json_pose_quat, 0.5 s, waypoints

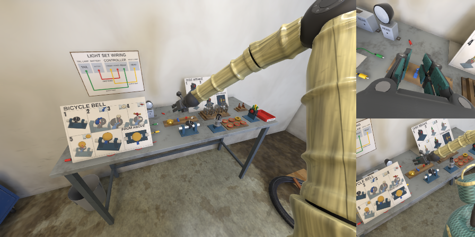R 883 -150 138, 75 26 -60, 27 -96 -7, 30. Camera 137 -18 542, 82 -16 -55, -19 -98 0
{"arm": {"position": [0.883, -0.150, 0.138], "rotation": [0.093, -0.889, -0.108, -0.435], "gripper": 0.030}}

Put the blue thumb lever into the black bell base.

{"arm": {"position": [0.895, -0.163, 0.064], "rotation": [0.019, -0.940, -0.053, -0.337]}}
